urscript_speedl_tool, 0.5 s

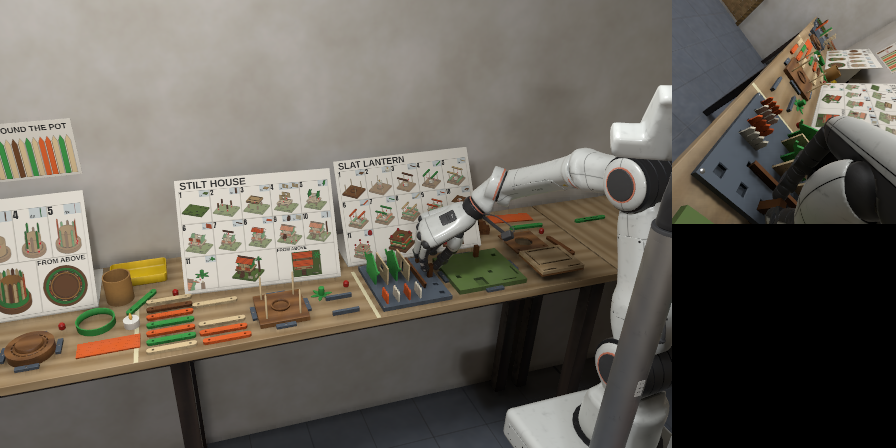R 252 822 1325, -9 94 33, -97 -2 -23, 0, tips 21 51 177, 24 80 179, 9 62 99, -14 57 89, -30 56 80. Base. Camera 871, 0 46 89, 100 1 0

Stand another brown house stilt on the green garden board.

speedl(in_tool([-0.015, -0.095, -0.068, 0.00, 0.00, 0.00]), a=5)
rq_move(255)
set_thumb([-0.002, -0.002, -0.001])
set_index([0.000, 0.000, 0.000])
set_middle([0.000, 0.000, -0.008])
set_ring([-0.002, 0.005, -0.007])
set_little([-0.001, 0.001, -0.003])
set_base([0.000, 0.000, 0.000])
